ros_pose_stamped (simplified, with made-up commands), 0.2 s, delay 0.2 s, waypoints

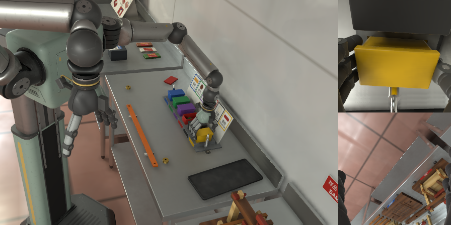R 455 -309 549, 0 0 -100, 0 100 0, 126, tips 0 -75 145, 23 74 147, 0 74 147, -23 74 147. L 492 472 58, 0 -1 -100, 64 76 -1, 84, tips 0 54 145, 23 -48 147, 0 -47 147, -23 -47 147. Base. Camera 901 -799 1101, -35 73 -58, 86 50 11
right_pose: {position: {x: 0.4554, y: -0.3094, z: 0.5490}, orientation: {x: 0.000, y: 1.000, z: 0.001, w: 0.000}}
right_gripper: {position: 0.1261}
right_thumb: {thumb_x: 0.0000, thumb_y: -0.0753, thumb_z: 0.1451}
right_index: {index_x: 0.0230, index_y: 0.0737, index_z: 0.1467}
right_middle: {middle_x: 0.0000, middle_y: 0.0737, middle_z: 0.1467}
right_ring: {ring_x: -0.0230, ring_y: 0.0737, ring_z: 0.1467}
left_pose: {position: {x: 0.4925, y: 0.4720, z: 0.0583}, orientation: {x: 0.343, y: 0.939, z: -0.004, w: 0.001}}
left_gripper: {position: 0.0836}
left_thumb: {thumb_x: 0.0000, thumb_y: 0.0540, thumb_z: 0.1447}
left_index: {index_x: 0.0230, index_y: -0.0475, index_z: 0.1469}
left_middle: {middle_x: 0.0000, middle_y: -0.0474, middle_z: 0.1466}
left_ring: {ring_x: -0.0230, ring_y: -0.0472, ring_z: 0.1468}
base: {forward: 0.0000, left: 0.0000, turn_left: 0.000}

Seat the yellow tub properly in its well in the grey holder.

right_pose: {position: {x: 0.4552, y: -0.3096, z: 0.5490}, orientation: {x: 0.000, y: 1.000, z: 0.001, w: 0.001}}
right_index: {index_x: 0.0230, index_y: 0.0736, index_z: 0.1468}
right_middle: {middle_x: 0.0000, middle_y: 0.0736, middle_z: 0.1468}
right_ring: {ring_x: -0.0230, ring_y: 0.0736, ring_z: 0.1468}
left_pose: {position: {x: 0.4922, y: 0.4722, z: 0.0583}, orientation: {x: 0.339, y: 0.941, z: 0.000, w: 0.003}}
left_gripper: {position: 0.1027}
left_thumb: {thumb_x: 0.0000, thumb_y: 0.0647, thumb_z: 0.1446}
left_index: {index_x: 0.0230, index_y: -0.0585, index_z: 0.1469}
left_middle: {middle_x: 0.0000, middle_y: -0.0589, middle_z: 0.1466}
left_ring: {ring_x: -0.0230, ring_y: -0.0592, ring_z: 0.1468}
base: {forward: 0.0001, left: -0.0001, turn_left: 0.000}
